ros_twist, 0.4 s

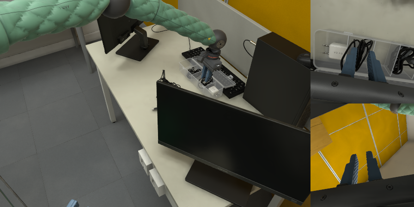R 560 47 545, 9 100 3, -99 9 11, 17. L 616 961 73, -13 -13 -98, -71 70 0, 21. Camera 742 -67 951, -25 65 -72, 95 31 -5

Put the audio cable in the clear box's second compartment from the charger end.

right_twist: {linear: {x: -0.001, y: -0.001, z: 0.001}, angular: {x: 0.00, y: 0.00, z: 0.00}}
right_gripper: {position: 0.017}
left_twist: {linear: {x: 0.007, y: 0.005, z: 0.027}, angular: {x: -0.23, y: 0.21, z: 0.00}}
left_gripper: {position: 0.021}
